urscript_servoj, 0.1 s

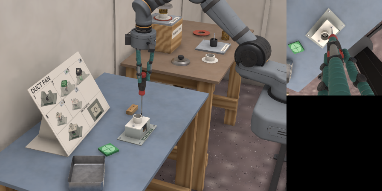R joints 17 -13 40 82 -19 68 -20, 640 -81 1063, 1 0 -100, -6 -100 0, 31. Torso joints 876. Base. Camera 2 1384 1792, 35 -82 -45, -91 -40 2
servoj([0.2994, -0.2193, 0.6968, 1.4239, -0.3277, 1.1872, -0.3487])
rq_move(193)
set_torso([0.876])
set_base([0.000, 0.000, 0.0000])

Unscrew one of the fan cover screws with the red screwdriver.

servoj([0.2368, -0.1372, 0.6944, 1.4237, -0.3344, 1.1927, 0.1385])
rq_move(255)
